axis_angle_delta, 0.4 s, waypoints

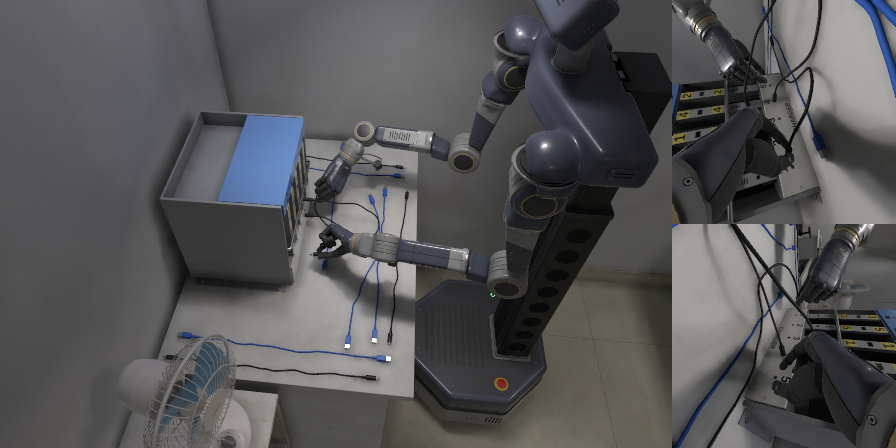R 581 -125 65, 72 7 -69, -5 100 5, 9, tips 14 29 125, 15 64 125, 6 44 74, -10 40 66, -22 39 60. L 544 90 62, 76 20 -62, -26 97 -1, 0, tips 14 -36 124, 16 -58 126, 7 -44 67, -10 -41 60, -22 -40 54. Base. Camera 384 950 1234, 9 -63 -77, -99 -11 -2

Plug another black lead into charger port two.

right position: 0.2 0.1 -0.1; gripper: 1.0; thumb: 0.0 0.0 0.0; index: -0.1 0.0 0.0; middle: 0.0 0.0 0.0; ring: 0.0 0.0 -0.1; little: 0.0 0.0 0.0
left position: 2.0 -3.0 -1.2; rotation: -0.02 -0.07 -1.00 13.5; gripper: 0.0; thumb: 0.1 -0.7 -0.2; index: 0.1 0.6 -0.2; middle: 0.0 0.0 0.0; ring: 0.0 0.0 -0.1; little: 0.0 0.0 0.0
base: 0.0 0.0 0.0
